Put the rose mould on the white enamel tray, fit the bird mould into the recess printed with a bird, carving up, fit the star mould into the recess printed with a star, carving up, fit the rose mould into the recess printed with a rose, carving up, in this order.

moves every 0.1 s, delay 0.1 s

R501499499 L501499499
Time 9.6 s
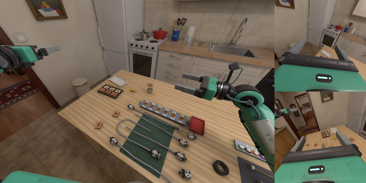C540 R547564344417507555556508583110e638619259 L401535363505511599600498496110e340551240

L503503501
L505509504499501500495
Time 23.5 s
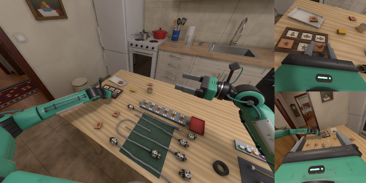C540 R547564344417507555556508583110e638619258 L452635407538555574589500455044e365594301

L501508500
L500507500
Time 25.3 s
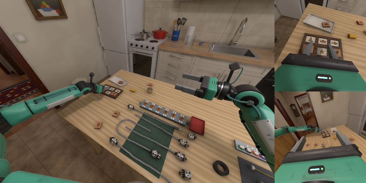C540 R547564344417507555556508583110e638619258 L433630417538555575589500455052e361584299

L483500508
L492500503
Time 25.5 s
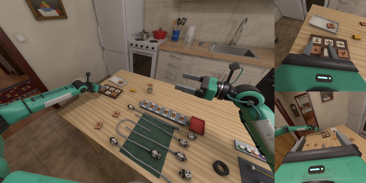C540 R547564344417507555556508583110e638619258 L427631420538554575589500455052e360583299

hold
hold
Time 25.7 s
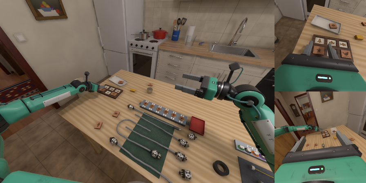C540 R547564344417507555556508583110e638619258 L424631421538555575589500455052e360582299

hold
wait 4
L501505498
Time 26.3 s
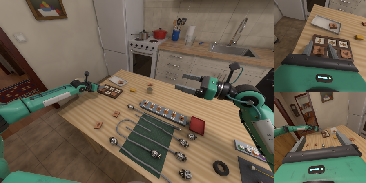C540 R547564344417507555556508583110e638619258 L424631421538555575589500455052e360582299

L501512498
L501514499
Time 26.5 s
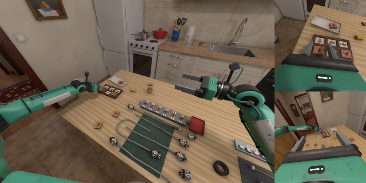C540 R547564344417507555556508583110e638619258 L424632421538554575589500455052e360583299

L501511499
L501509499500500501500
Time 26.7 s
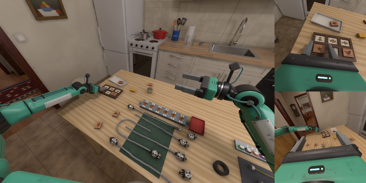C540 R547564344417507555556508583110e638619258 L425635421538555575589500455052e361584299

L501507499
L501504499
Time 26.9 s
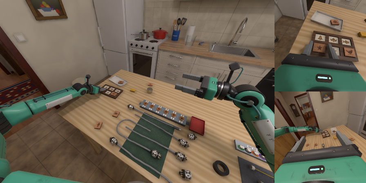C540 R547564344417507555556508583110e638619258 L425638421538555575589501455052e361585300

hold
hold
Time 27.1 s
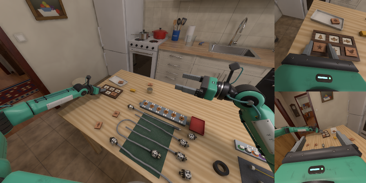C540 R547564344417507555556508583110e638619258 L425639421537555575589501455052e361585300

L500498499500500500486
hold
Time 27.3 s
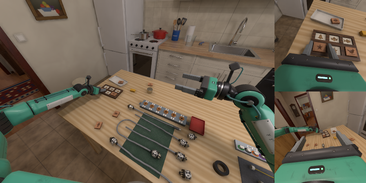C540 R547564344417507555556508583110e638619258 L425639421537555575589501455052e361585300

hold
hold
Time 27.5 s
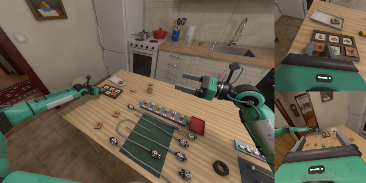C540 R547564344417507555556508583110e638619258 L425639421537555575589501455044e361585300

L500499499500500500493
L500499499500500500504
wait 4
L501491499
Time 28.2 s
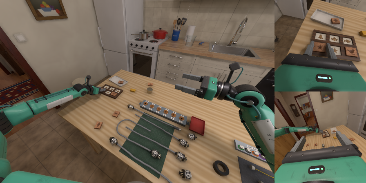C540 R547564344417507555556508583110e638619258 L425639421537555575589501455044e361585300

L502484498
L511480493
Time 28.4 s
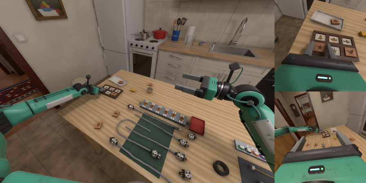C540 R547564344417507555556508583110e638619258 L425637421537555575589501455044e361585300

L521482488
L529490485
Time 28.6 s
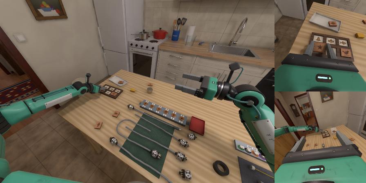C540 R547564344417507555556508583110e638619258 L428633419537555575589501455044e361584299

L530500484
L522508488
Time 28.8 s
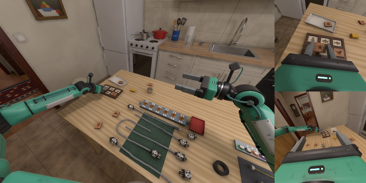C540 R547564344417507555556508583110e638619258 L434632416537555575589501455044e361585299

L511510494
L504507497
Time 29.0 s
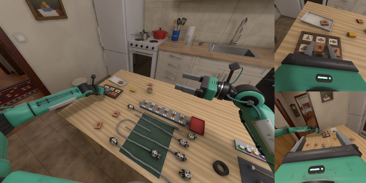C540 R547564344417507555556508583110e638619258 L438634414537555575589501455044e361587300

hold
hold
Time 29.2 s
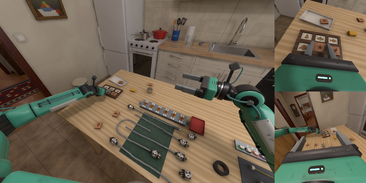C540 R547564344417507555556508583110e638619258 L438635414537555575589501455044e362588300

L501502499500501500500
L501506499
L500507499
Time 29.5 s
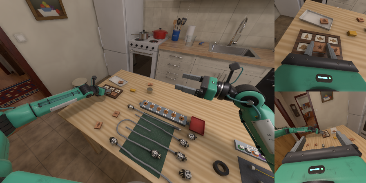C540 R547564344417507555556508583110e638619258 L438636414538555574589501454044e362588300

L500507499
L500504499
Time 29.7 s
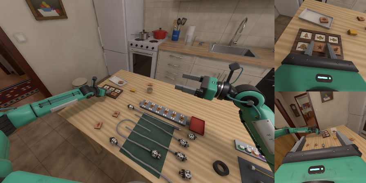C540 R547564344417507555556508583110e638619258 L438637414538555574589501454044e362589300

L500502499500500500510
L500499499500500499508
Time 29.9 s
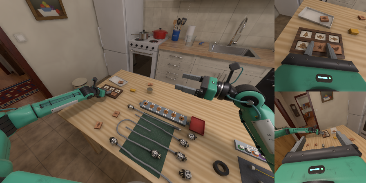C540 R547564344417507555556508583110e638619258 L438639414538555574589501454044e363589300

hold
L500499499500500500500
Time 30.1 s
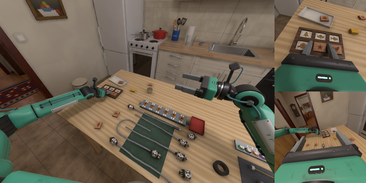C540 R547564344417507555556508583110e638619258 L438639414538555574589500454054e363589300

hold
hold
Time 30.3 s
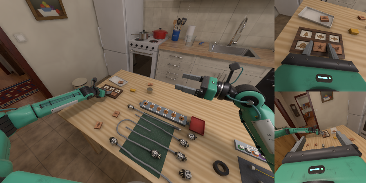C540 R547564344417507555556508583110e638619258 L438639414538555574589500454052e362589300

hold
L501491500
L502483502500499500500
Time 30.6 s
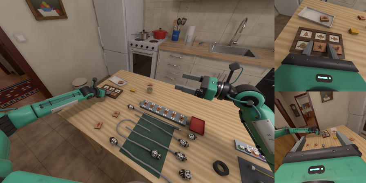C540 R547564344417507555556508583110e638619258 L438639414538555574589500454052e363589300

L505475507500497500500
L509470514500495500500
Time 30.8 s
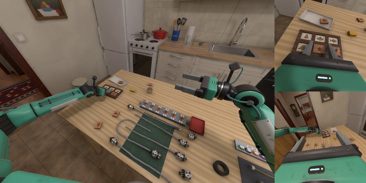C540 R547564344417507555556508583110e638619258 L439635415537555574589500455052e362588300

L515471525500494500500
L520477535500493500500e530507530
